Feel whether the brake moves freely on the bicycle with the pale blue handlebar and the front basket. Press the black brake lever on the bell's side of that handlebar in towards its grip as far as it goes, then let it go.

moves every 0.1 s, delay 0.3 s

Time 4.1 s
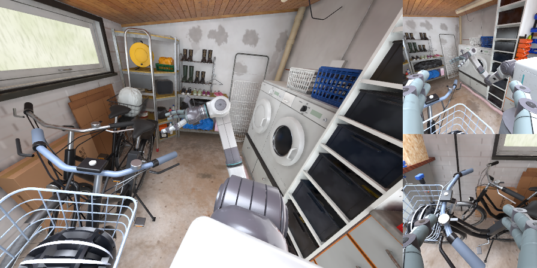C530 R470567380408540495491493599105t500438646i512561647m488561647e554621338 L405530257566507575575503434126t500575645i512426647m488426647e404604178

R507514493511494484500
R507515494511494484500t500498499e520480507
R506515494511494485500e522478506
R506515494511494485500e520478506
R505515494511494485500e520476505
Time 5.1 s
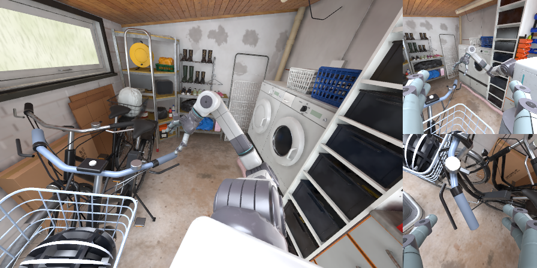C530 R476586375443582503459468585107t500437645i512562647m488562647e571603345 L404530257566507575575503434126t500575645i512426647m488426647e404604178

R502516497511494486500e504480507
R501514497509495487500
R500512498508495489500
R499510499507496491500
R499507499505497494500
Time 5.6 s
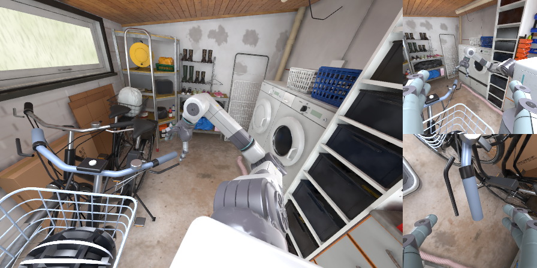C530 R478595374465592516441465573107t500437645i512562647m488562647e576593348 L404530257566507575575503434126t500575645i512426647m488426647e404604178

R499504499503498496500
R500502499502499497500
hold
hold
hold
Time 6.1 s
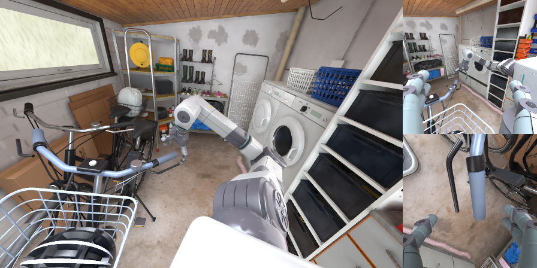C530 R478600374476594523432467566107t500437645i512562647m488562647e575587351 L404530257566507575575503434126t500575645i512426647m488426647e404604178

hold
hold
R501496498
R501496497
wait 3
R498509502t500506500i500496500m500496500
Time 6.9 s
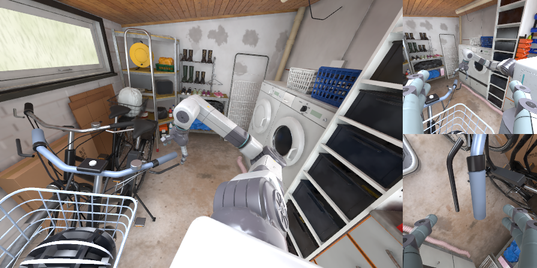C530 R478600374477594523432467566107t500437645i512562647m488562647e575587351 L404530257566507575575503434126t500575645i512426647m488426647e404604178

R496520504
R494528506i500496500m500496500
R494528506i500496500m500496500
R494526506t500501500i500496500m500496500
R495521504t500502500i500496500m500496500
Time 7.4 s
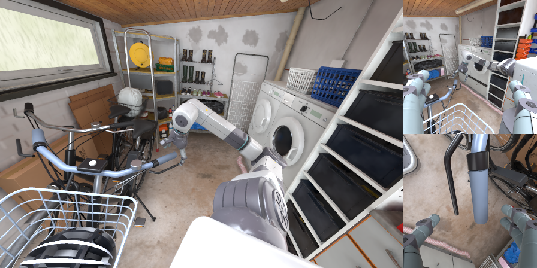C530 R476606375477594523432467566100t500442645i512559647m488559647e575587351 L404530257566507575575503434126t500575645i512426647m488426647e404604178

R497515502t500503500i500495500m500495500
R498510501t500503500i500495500m500495500
Rt500503500i500495500m500495500
R500500500t500503500i500495500m500495500
Rt500503500i500495500m500495500
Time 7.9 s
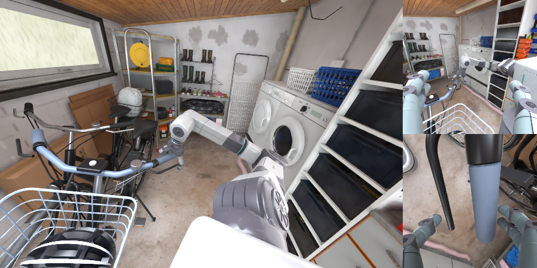C530 R474618378477594523432467566091t500445645i512553647m488553647e576588349 L404530257566507575575503434126t500575645i512426647m488426647e404604178

Rt500503500i500495500m500495500
Rt500504500i500495500m500495500
Rt500504500i500495500m500499500
Rt500504500i500495500m500501500
Rt500504500i500495500
Rt500504500i500495500
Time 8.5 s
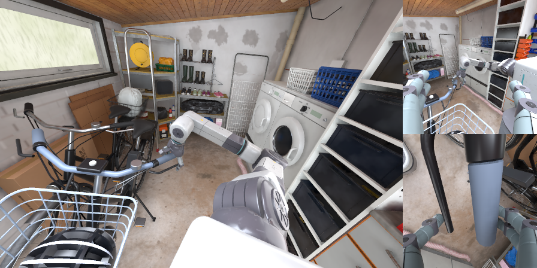C530 R473619379477594523432467566079t500449645i512545647m488546647e576588349 L404530257566507575575503434126t500575645i512426647m488426647e404604178

Rt500504500i500501500
R500498499t500500501i500499500
R499498499t500512499i500490499m500490500
R497497501t500525496i500479497m500480498
R496497502t500535491i500473494m500473496
R495497502t500530492
R495495501t500531490i500472493m500472494
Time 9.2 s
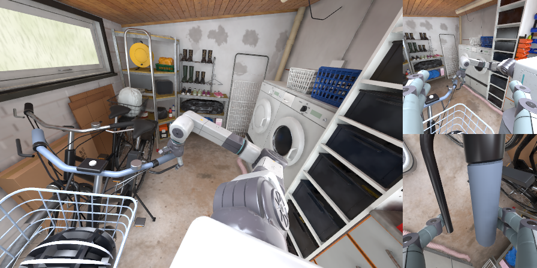C530 R473619379477594523432467566068t500457646i512540647m488544647e576588350 L404530257566507575575503434126t500575645i512426647m488426647e404604178

R495493500t500527490i500474493m500473493
R495492500t500526490i500477494m500475493
R496491499t500525489i500481495m500476493
R496490499t500525489
R495490500t500526488m500480494
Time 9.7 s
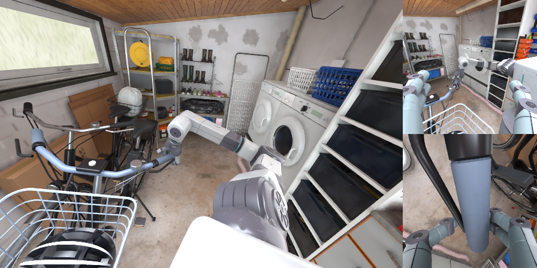C530 R470620381477594523432467565024t500479643i512517643m488524644e574586351 L405530256566507575575503434126t500575645i512426647m488426647e405604177

R495491500t500527487i500486495
Ri500485494
hold
hold
R498491497t500515495i500493497m500491497
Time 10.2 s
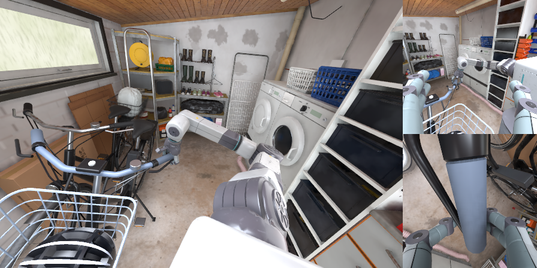C530 R469620382477595523431468565022t500477644i512513644m488520645e572585353 L404530256566507575575503434126t500575645i512426647m488426647e404604177

R501491495t500501500i500501500m500501500
R503492494t500499500i500501500m500501500
R504493493t500499500i500501500m500501500
R503493494t500502499i500499499m500499499
R502494495t500504499i500498498m500498499
Rt500499499i500509499m500503499
R502494496t500493499i500517499m500510499
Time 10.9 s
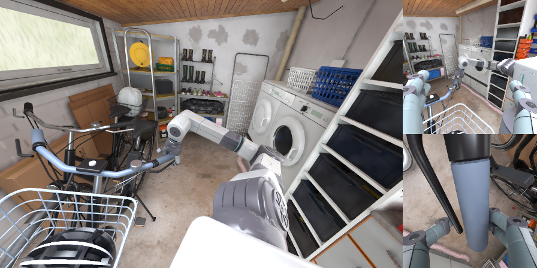C530 R471619381477595523432468565037t500469646i512519646m488526647e574586351 L404530257566507575575503434126t500575645i512426647m488426647e404604177

R502494496t500486499i500525498m500517498
R501495497t500482499i500530498m500523498
Rt500480499i500522500m500523499
R501497500t500480498i500516501m500518500
R502496498t500483499i500512501m500514501
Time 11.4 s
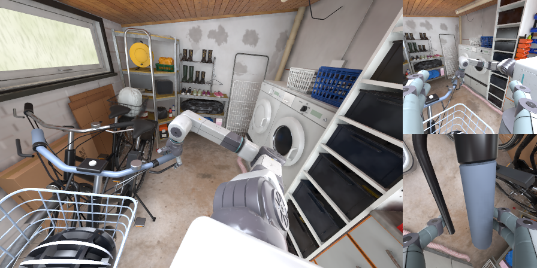C530 R471619380477595523432468566060t500457645i512533646m488536647e575587351 L405530257566507575575503434126t500575645i512426647m488426647e404604178

R503493497t500490502i500514501m500510502
R504486495t500497503i500510501m500511501
R506479493t500499502i500507500
R507470491t500499500i500503500
R508464490
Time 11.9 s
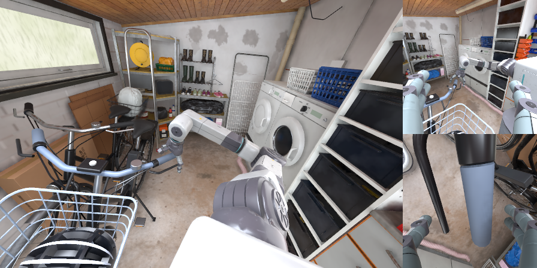C530 R472617379477594523432467566123t500427644i512567646m488567647e575587351 L404530257566507575575503434126t500575645i512426647m488426647e405604178

R509461490
R509462490
R508467491
R507474493
R504485496
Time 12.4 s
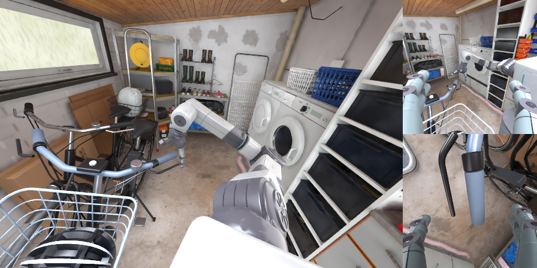C530 R475603376476594523432467566126t500425646i512574647m488574647e574587352 L404530257566507575575503434126t500575645i512426647m488426647e404604178

hold
hold
hold
R501498498
hold
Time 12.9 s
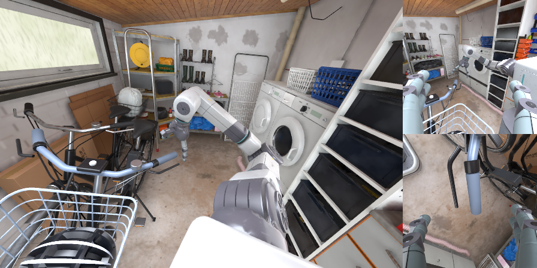C530 R478592373477594523432467566126t500425645i512574647m488574647e572585354 L404530257566507575575503434126t500575645i512426647m488426647e404604178

hold
hold
hold
hold
hold
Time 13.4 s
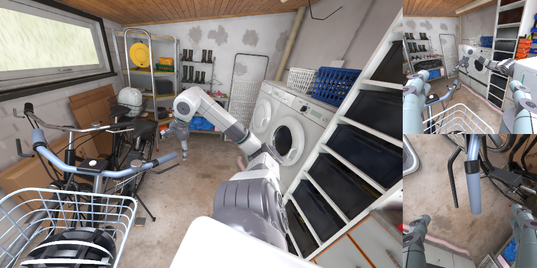C530 R478592373477594523432467566126t500425645i512574647m488574647e572585354 L404530257566507575575503434126t500575645i512426647m488426647e404604178

hold
hold
hold
hold
hold
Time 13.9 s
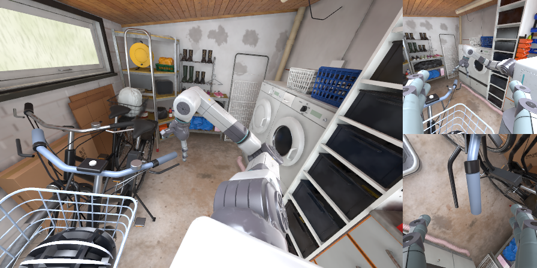C530 R478592373477594523432467566126t500425645i512574647m488574647e572585354 L404530257566507575575503434126t500575645i512426647m488426647e404604178

done
